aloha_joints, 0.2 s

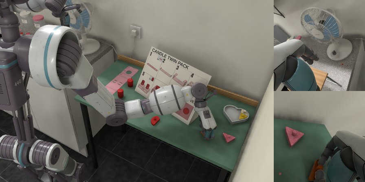R joints 32 12 68 92 -51 -100 71, 228 -821 810, 0 0 -100, -89 -45 0, 4, tips 24 38 133, 27 70 135, 9 54 93. L joints 109 29 -87 133 68 -115 125, 502 11 1187, 0 0 -100, -88 -48 0, 119, tips 21 14 152, 30 -130 154, 6 -130 154. Torso joints 540. Base. Camera -720 -657 1911, 73 16 -66, 21 -98 -1
[1.897, 0.503, -1.512, 2.313, 1.190, -2.007, 2.189, 1.00, 0.021, 0.014, 0.152, 0.030, -0.130, 0.154, 0.006, -0.130, 0.154, 0.561, 0.209, 1.195, 1.602, -0.888, -1.742, 1.236, 0.03, 0.024, 0.038, 0.133, 0.027, 0.070, 0.135, 0.009, 0.054, 0.093, 0.540, 0.000, 0.000, 0.000]

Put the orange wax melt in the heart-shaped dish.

[1.897, 0.501, -1.512, 2.312, 1.190, -2.008, 2.189, 1.00, 0.021, 0.013, 0.152, 0.030, -0.130, 0.154, 0.006, -0.130, 0.154, 0.561, 0.210, 1.196, 1.599, -0.886, -1.743, 1.234, 0.00, 0.025, 0.043, 0.131, 0.028, 0.067, 0.134, 0.009, 0.054, 0.089, 0.540, 0.000, 0.000, 0.000]
